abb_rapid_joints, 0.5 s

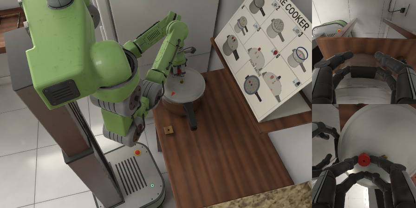R joints -41 -6 75 37 130 135 -91, 423 103 970, 0 0 -100, -13 -99 0, 17, tips 18 -16 146, 18 17 146, -18 5 143, -18 -5 143. L joints 9 -12 52 67 138 144 -73, 465 195 902, -6 -25 -97, 98 -21 0, 43, tips 18 30 147, 18 -30 147, -18 -35 147, -18 34 147. Torso joints 780. Base. Camera 25 -636 1911, 20 54 -82, 91 -42 -5
T_ROB_R: MoveAbsJ [-41.3,-6.3,75.1,37.4,129.9,134.8,-91.5], vmax, fine, tool0;
T_ROB_R: g_MoveTo 16.6;
T_ROB_R: Set_thumb [18.1,-15.7,146.5];
T_ROB_R: Set_index [18.4,16.9,146.2];
T_ROB_R: Set_middle [-18.4,5.0,142.7];
T_ROB_R: Set_ring [-18.4,-5.0,142.8];
T_ROB_L: MoveAbsJ [8.5,-12.3,51.7,66.9,137.6,144.4,-73.1], vmax, fine, tool0;
T_ROB_L: g_MoveTo 43.4;
T_ROB_L: Set_thumb [18.4,29.5,146.7];
T_ROB_L: Set_index [18.4,-29.9,146.6];
T_ROB_L: Set_middle [-18.4,-35.4,146.9];
T_ROB_L: Set_ring [-18.4,34.0,146.7];
Set_torso [780.1];
Set_base [0.0,0.0,0.0];

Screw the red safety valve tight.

T_ROB_R: MoveAbsJ [-41.7,1.0,62.6,45.7,125.6,140.4,-39.7], vmax, fine, tool0;
T_ROB_R: g_MoveTo 1.6;
T_ROB_R: Set_thumb [18.2,11.4,132.5];
T_ROB_R: Set_index [18.4,-20.9,125.3];
T_ROB_R: Set_middle [-18.4,-20.4,126.4];
T_ROB_R: Set_ring [-18.4,21.5,125.7];
T_ROB_L: MoveAbsJ [8.5,-12.4,51.7,67.1,137.7,144.3,-73.0], vmax, fine, tool0;
T_ROB_L: g_MoveTo 43.8;
T_ROB_L: Set_thumb [18.4,29.8,146.8];
T_ROB_L: Set_index [18.4,-29.5,146.1];
T_ROB_L: Set_middle [-18.4,6.3,131.9];
T_ROB_L: Set_ring [-18.4,-5.6,132.3];
Set_base [0.1,-0.2,0.0];
